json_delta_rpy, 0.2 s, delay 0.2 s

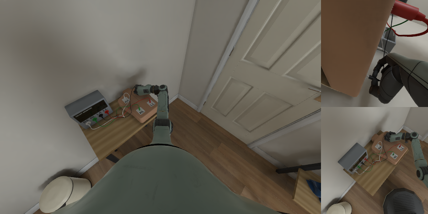R 822 179 106, 81 51 -29, -51 86 7, 0, tips 22 45 129, 28 67 131, 8 54 75, -14 52 67. Base. Camera 103 -2 773, 60 -2 -80, -3 -100 0

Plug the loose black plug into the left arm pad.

{"arm": {"position": {"x": -1.1, "y": -0.5, "z": -2.8}, "rotation": {"roll": -1.1, "pitch": -0.8, "yaw": 0.0}, "thumb": {"thumb_x": 0.6, "thumb_y": 4.1, "thumb_z": -4.1}, "index": {"index_x": 0.9, "index_y": -3.6, "index_z": -3.7}}}
